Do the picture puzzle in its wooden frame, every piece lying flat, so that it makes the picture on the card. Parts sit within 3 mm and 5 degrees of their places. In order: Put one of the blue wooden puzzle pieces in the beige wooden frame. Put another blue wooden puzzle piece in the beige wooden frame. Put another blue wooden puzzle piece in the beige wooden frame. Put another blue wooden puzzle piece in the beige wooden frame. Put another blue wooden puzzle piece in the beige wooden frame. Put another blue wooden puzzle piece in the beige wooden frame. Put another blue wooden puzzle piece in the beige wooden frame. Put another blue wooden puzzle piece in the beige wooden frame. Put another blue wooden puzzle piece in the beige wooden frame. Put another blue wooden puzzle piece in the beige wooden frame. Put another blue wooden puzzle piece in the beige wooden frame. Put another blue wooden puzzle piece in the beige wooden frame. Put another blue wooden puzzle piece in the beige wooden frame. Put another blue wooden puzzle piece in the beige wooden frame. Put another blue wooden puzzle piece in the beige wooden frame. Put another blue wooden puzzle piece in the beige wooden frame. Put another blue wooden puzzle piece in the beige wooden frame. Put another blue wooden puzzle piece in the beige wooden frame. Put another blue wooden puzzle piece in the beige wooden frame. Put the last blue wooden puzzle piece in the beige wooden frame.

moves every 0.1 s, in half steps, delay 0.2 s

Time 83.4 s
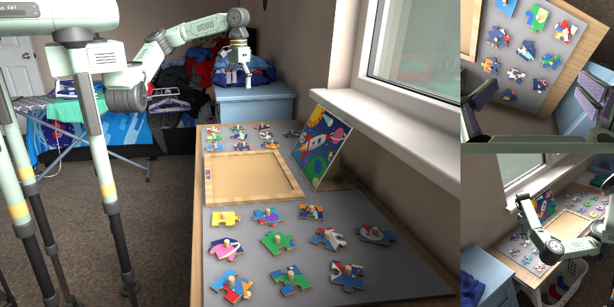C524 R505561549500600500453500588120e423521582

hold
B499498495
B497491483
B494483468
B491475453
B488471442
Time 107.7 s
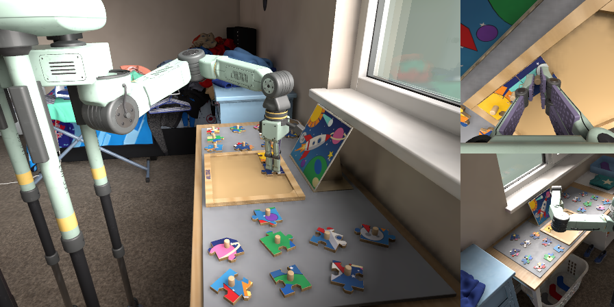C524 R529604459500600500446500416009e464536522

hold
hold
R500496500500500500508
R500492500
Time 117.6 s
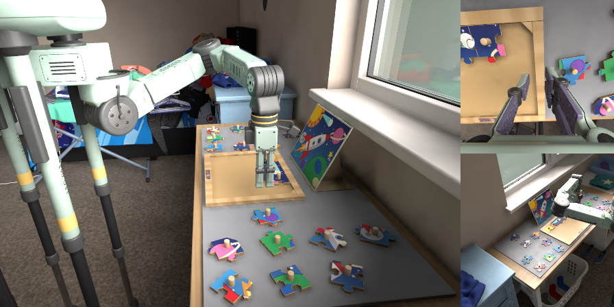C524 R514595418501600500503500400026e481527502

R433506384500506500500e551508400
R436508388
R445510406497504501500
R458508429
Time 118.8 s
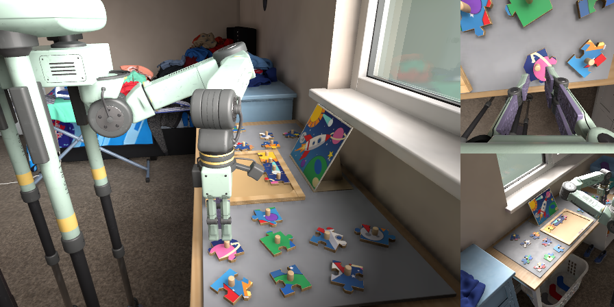C524 R490597375500600500497500400026e499529465

R513534500500500500493
R506528501
R502518501500500500488
hold
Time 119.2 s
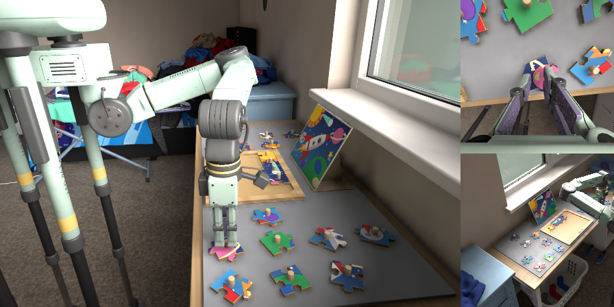C524 R493603375500600500496500400019e500532465

hold
hold
hold
R500500500500500500496
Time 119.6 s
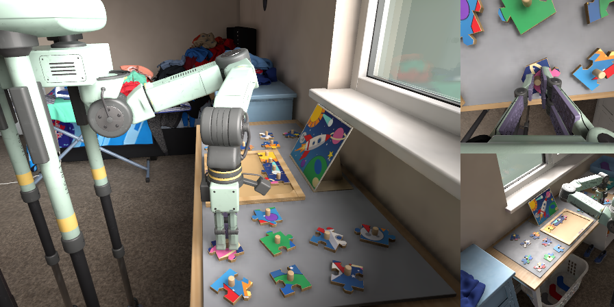C524 R493605375500600500496500400011e500532465

hold
R500494500500500500504
R500484500
R503470504500504500500
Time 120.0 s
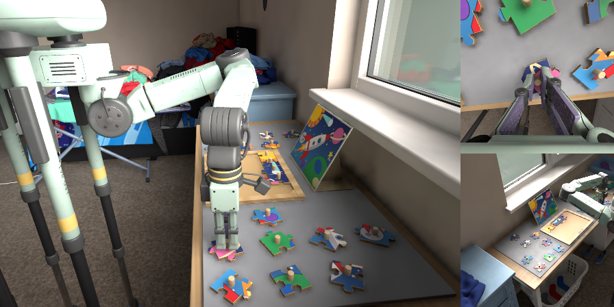C524 R493605375500600500496500400010e500532465

R508462511500510500500
R520458527500528500500
R533462547500548500500
R548474571500568500500
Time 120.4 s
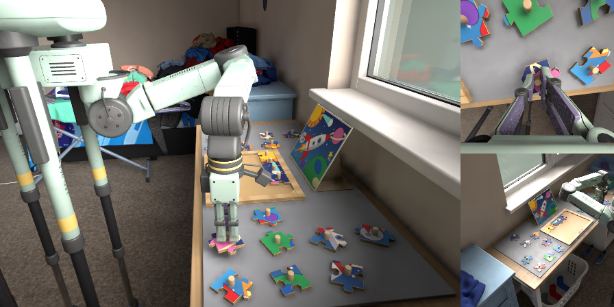C524 R494598377500600500490500400010e498530468

R560486588502584501500e484534581
R569494599502592501500
R574500606501594498500
R574502606501594498500
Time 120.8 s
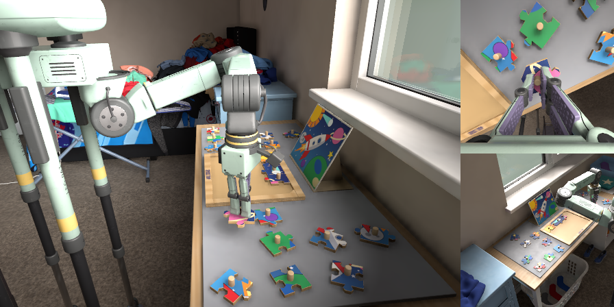C524 R505593393500600500440499420010e494536486

R574500606503596499500
R570500599502594501500
R565502592501588498500
R552510573501574498500
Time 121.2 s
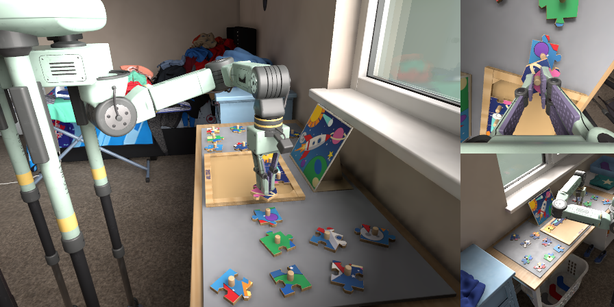C524 R521593416500600500403500478010e487543501

R535518552503556499500
R521528530503534499500
R510532511500516500500
R503526504
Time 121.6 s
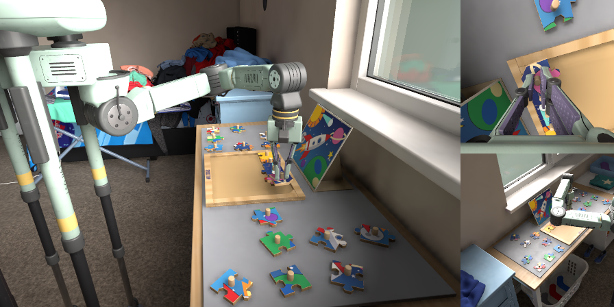C524 R531596431500600500404500527010e484548507

R502518501
R500508500
hold
hold
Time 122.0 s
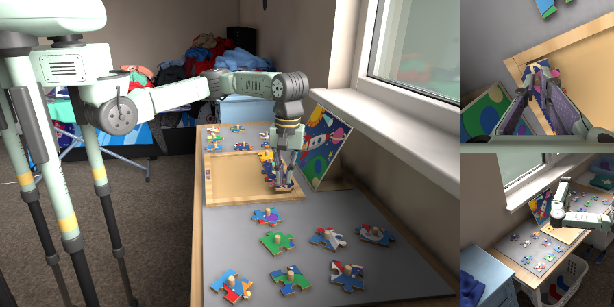C524 R532601431500600500405500531010e483550507

R499500497
R497502496500496500500
R497504496
hold
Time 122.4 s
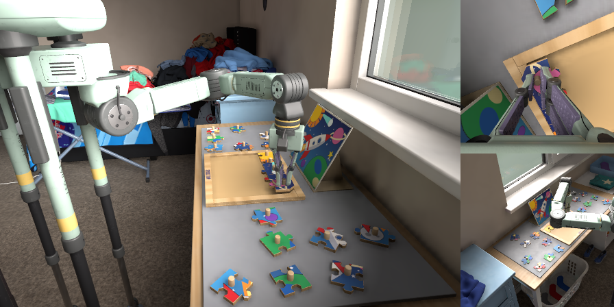C524 R531601431500600500404500529010e484550507

R500506500
R500510500
R500512500
R500512500
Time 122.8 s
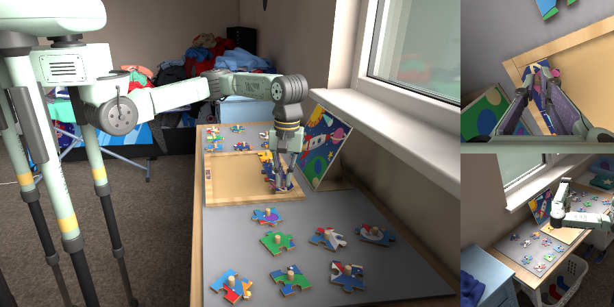C524 R531602431500600500404500529010e484551507

R500508500
R500504500
hold
hold
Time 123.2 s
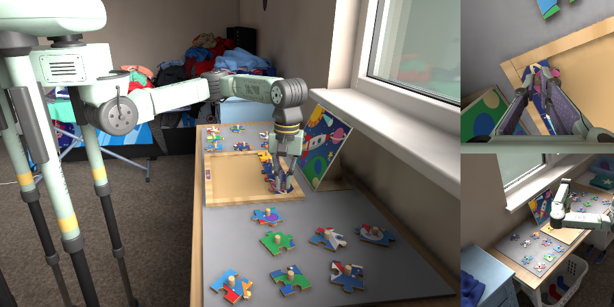C524 R531604431500600500404500529010e484551507

R500502500501500498510
R500502500501500498508
hold
hold
R500496500499500502508
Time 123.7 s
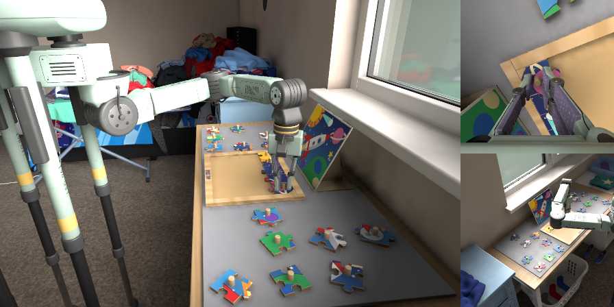C524 R531604431501600500404500529018e484551507

R500492500
R501484503
R500474504
R500468518
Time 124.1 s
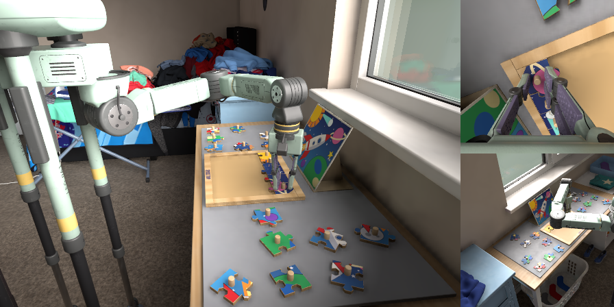C524 R531602431500600500404500529026e483550507

R502468538e481496522
R504472566
R506482591
R505492611e438492557
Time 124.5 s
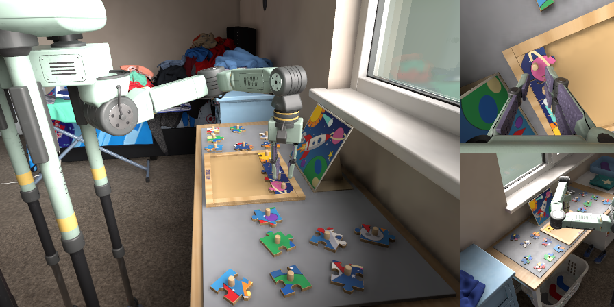C524 R531596437500600500404500529026e481549509

R505498622e430474555
R507500627e430480551
R508500630e432494546
R507500631e437504539
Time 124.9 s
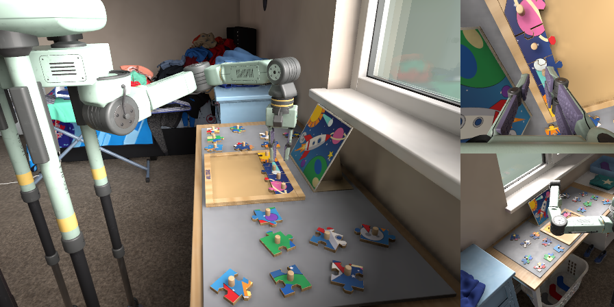C524 R532595461500600500404500529026e469546521

R507500627
R508504625
R508508625
R506508618
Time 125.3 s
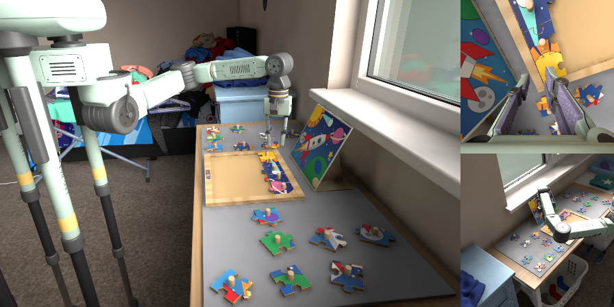C524 R534595493500600499404500529026e453547530

R505508597
R504508572
R503508550
R502504525
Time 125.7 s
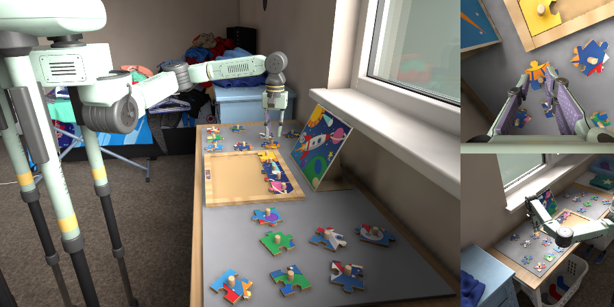C524 R535597515499600499404500529026e447548533

R500500509
hold
hold
hold
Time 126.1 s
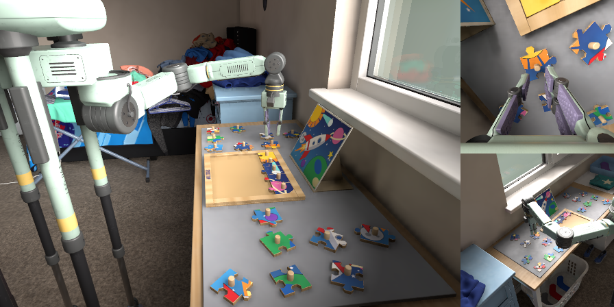C524 R535597518500600500404500529026e447548533

R499510493
R498518486500500500496
R496528485
R497532488500500500494
R498528495
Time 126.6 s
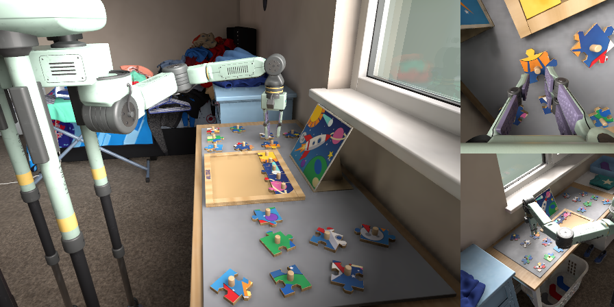C524 R535599517500600500404500529025e447549533

R499518497500500500488
R500510500
hold
hold
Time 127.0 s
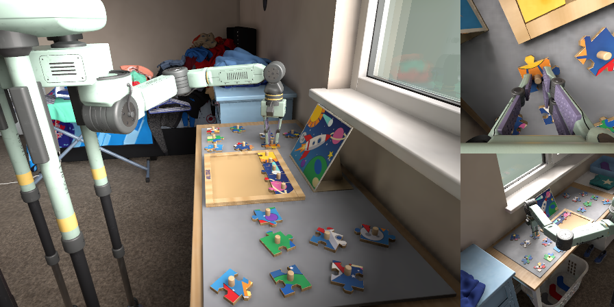C524 R534605515500600500404500529016e446552534

hold
R500500500500500500497
hold
R500494500
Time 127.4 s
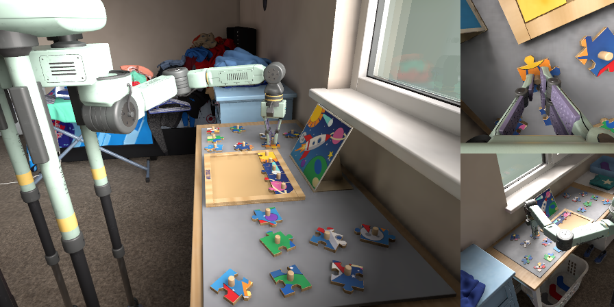C524 R534605515500600500404500529009e446552534

R500486500
R498472499500498500500
R497462496500492500500
R493458488500478500500
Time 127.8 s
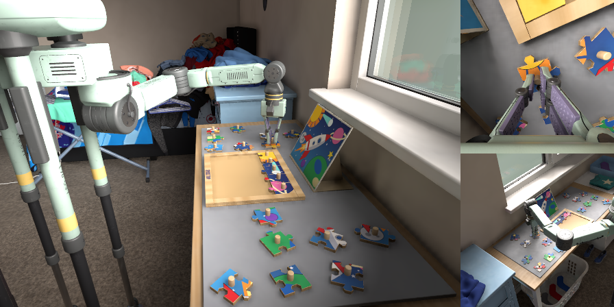C524 R534604515500600500404500529009e446551534

R484462477500462500500
R475472468500442500500
R467484458500426500500e480490506
R458492447500416500500e477492507
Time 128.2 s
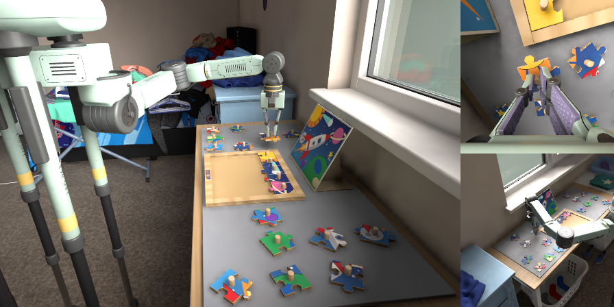C524 R532595512500600500401500513009e445547533

R454498439498412499500e477492507
R453500436498414499500
R454500439499414502500
R459502446499414502500
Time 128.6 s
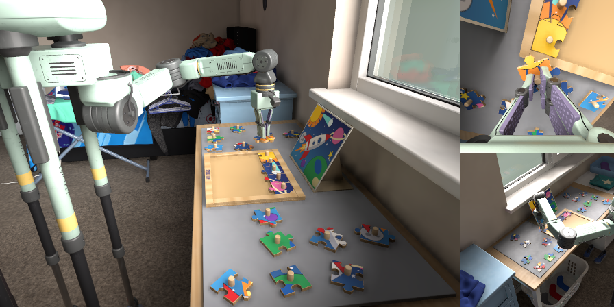C524 R523593500501600500415501447009e439543535

R466504455497422501500
R474510466497438501500
R482518476500454500500
R489526486500472500500
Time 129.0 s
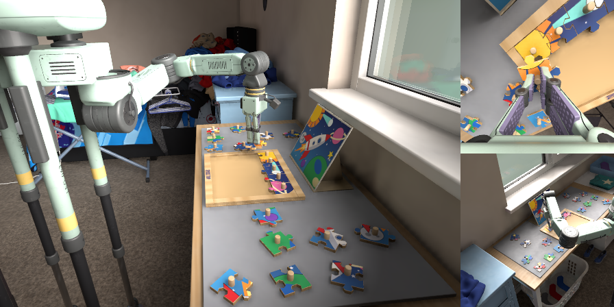C524 R515593489500600500454501411009e437540535

R495532496
R498526499
R500516500
hold
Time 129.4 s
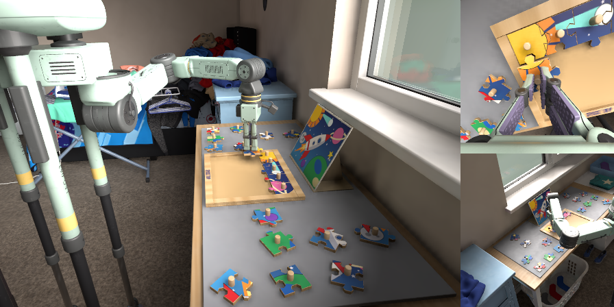C524 R512600486500600500476500403009e437541535

R500502500
R500500500500498500500
hold
hold
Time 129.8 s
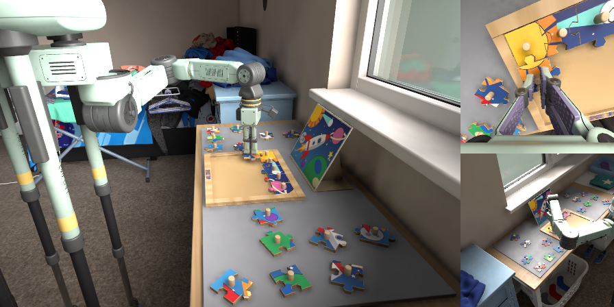C524 R512601486500600500476500403009e437542536

hold
R500502500
R500506500
R500510500
R500510500
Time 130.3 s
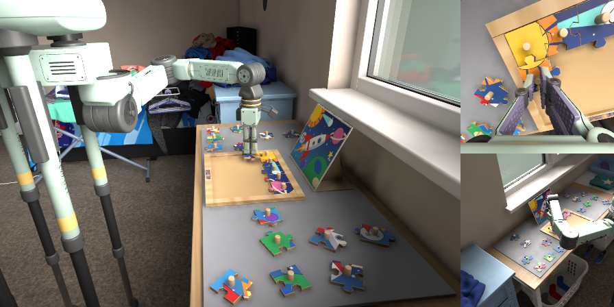C524 R512601486500600500476500403009e437542536

R500512500
R500516500499498502500
hold
R502498501500500500500
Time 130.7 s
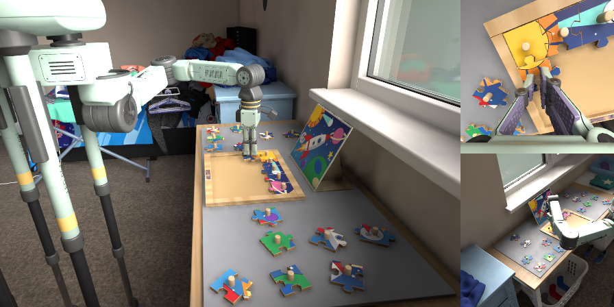C524 R512603486500600500477500403009e437543536

hold
hold
hold
hold
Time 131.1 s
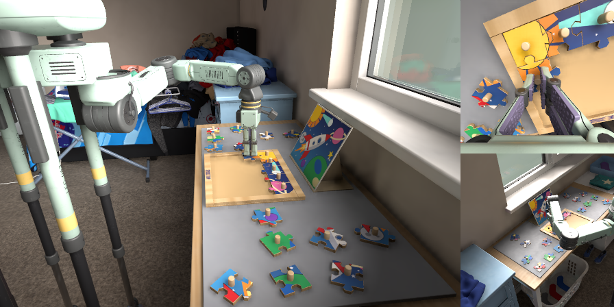C524 R512603486500600500477500403009e437542536

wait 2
R499504502
R499510502
R500512500
R500508500
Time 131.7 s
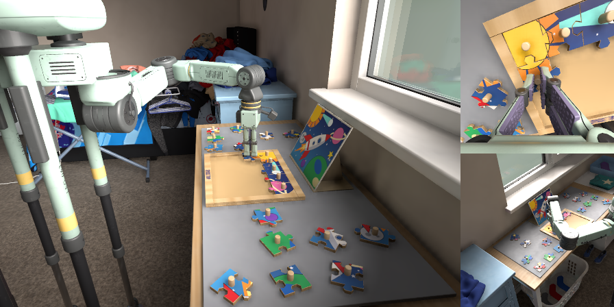C524 R512603486500600500477500403009e436543536

hold
R500506500499500502500
hold
R500500500500500500500
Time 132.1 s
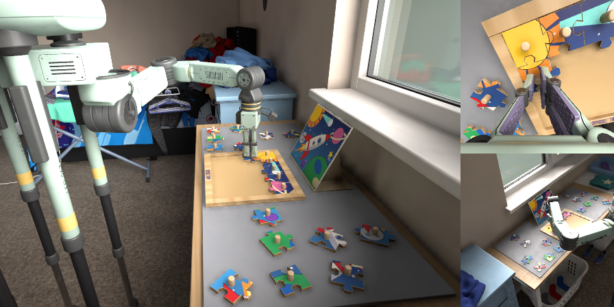C524 R512604486500600500477500403009e437543536

hold
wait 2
R500500500500500500509
hold
hold
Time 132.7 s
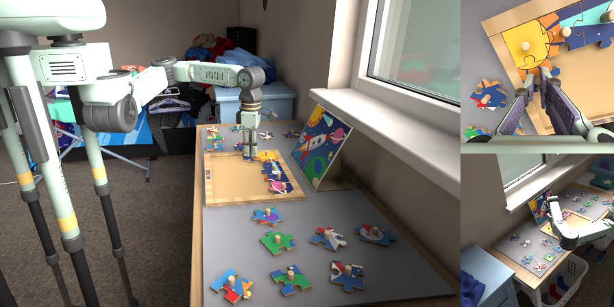C524 R512604486500600500477500403009e437543536

hold
R500500500500500500508
R500498500
R500494500
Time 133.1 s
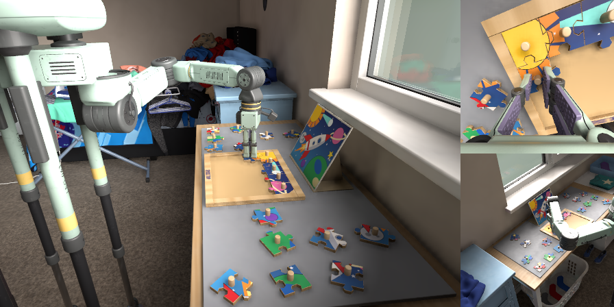C524 R512604486500600500477500403022e436543536

R499484502
R498470504
R494462517
R490466535
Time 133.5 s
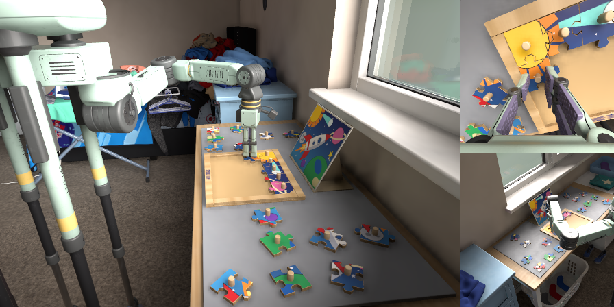C524 R512601486500600500477500403026e436542536

R483476560500498500500
R477488582
R475498590
R477508582500498500500
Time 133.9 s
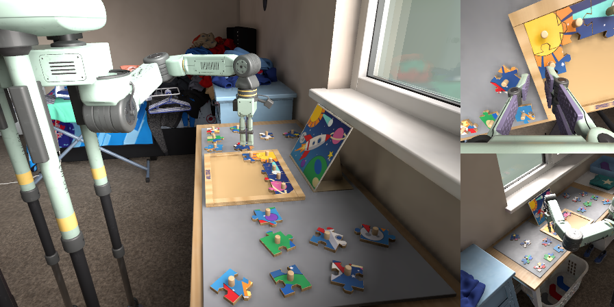C524 R508595499500600500478500402026e426540537

R481512564
R489512543
R494508522
R498504508
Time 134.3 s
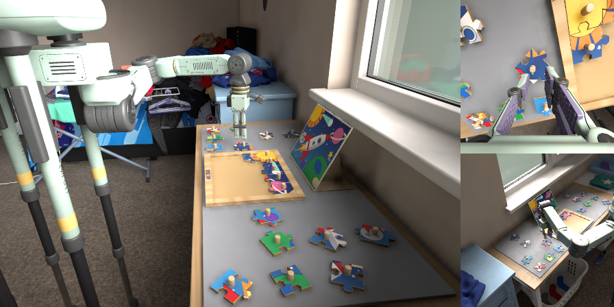C524 R504597513500600499479500402026e417542538

hold
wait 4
R501500498
hold
hold
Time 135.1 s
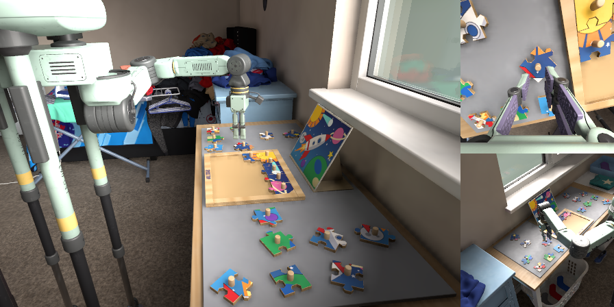C524 R504597514500600500479500402026e417542538

hold
R507508499
R512518497500500500496
R515528496
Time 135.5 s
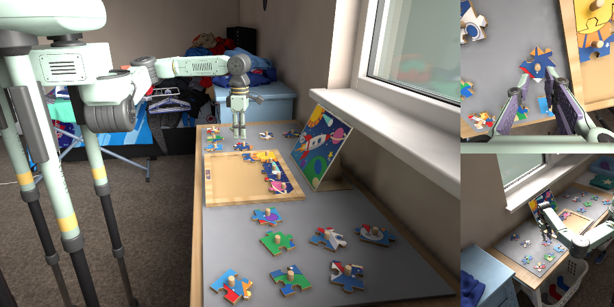C524 R504597514500600500479500402026e417542538

R512532497500500500493
R505526498
R500518500500500500488
R500508500
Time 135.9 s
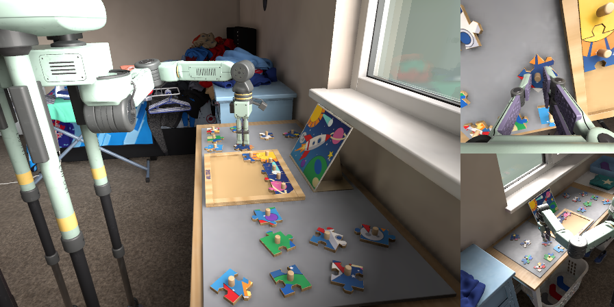C524 R507604513500600500479500402019e420545539

hold
hold
hold
R500500500500500500497
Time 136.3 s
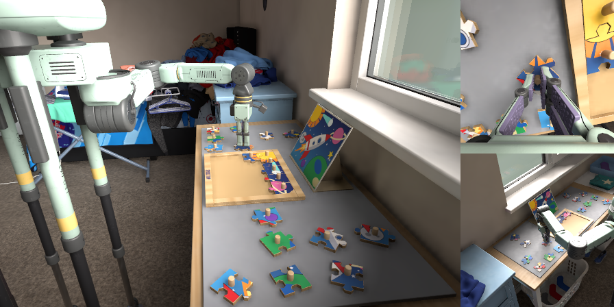C524 R507605513500600500479500402010e420546539

hold
R500492500
R501482498
R500466496500496500500
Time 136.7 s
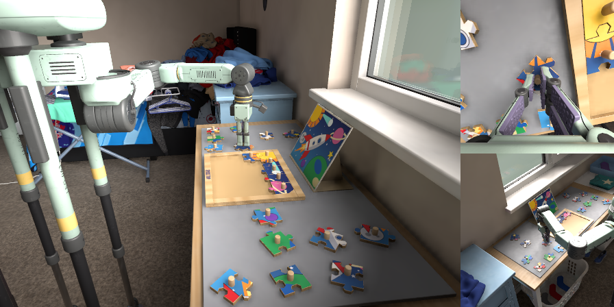C524 R507605513500600500479500402009e420546539

R501456487500490500500
R505456467500476500500
R509464443500458500500
R513478411500436500500
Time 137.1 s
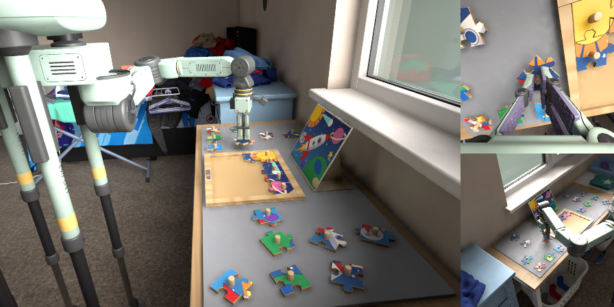C524 R508596510500600500488500401009e422541538

R516490390500420500500e559468483
R517498380499412502500
R516504386499416502500
R513512407498430499500
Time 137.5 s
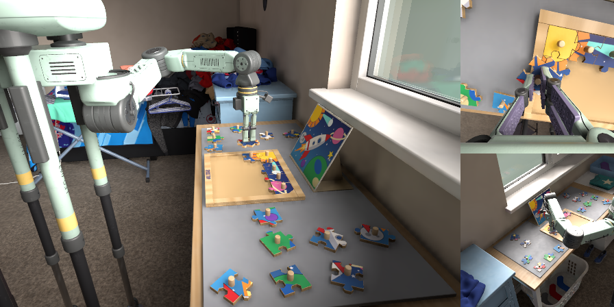C524 R511593488500600500541500409009e434533534

R509520434498448499500
R505526465498470499500
R501530483498486499500
R500524496
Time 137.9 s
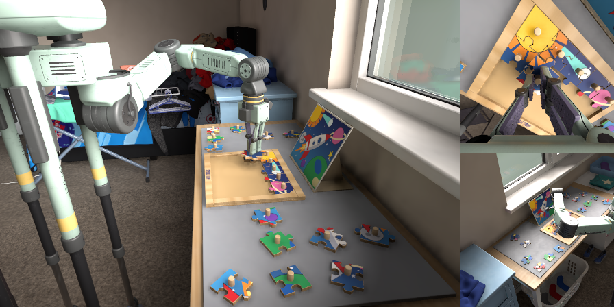C524 R513596473500600500572500431009e443529530

R500516500
R500508500
hold
hold
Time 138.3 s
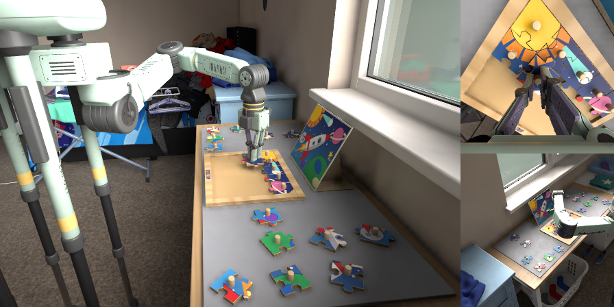C524 R513601472500600500575500434009e445530530

hold
R500502500500504500500
R499506502502506501500
R499508502
R500510500500502500500
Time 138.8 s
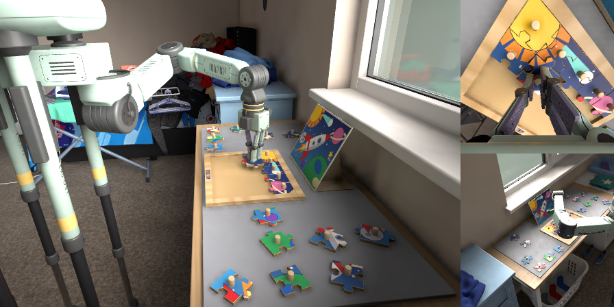C524 R513601472500600500574500432009e445531530

R500512500
R500510500
R500506500
hold
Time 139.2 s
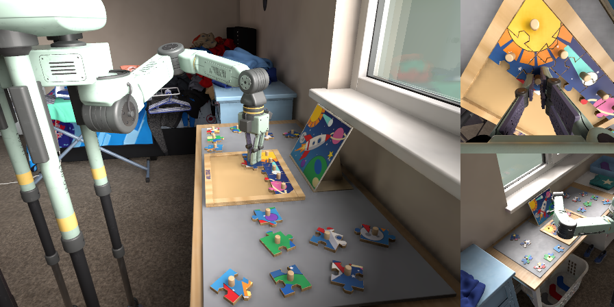C524 R513604472500600500573500431009e445532530

hold
R500500500
hold
hold
hold
R500500500500500500509
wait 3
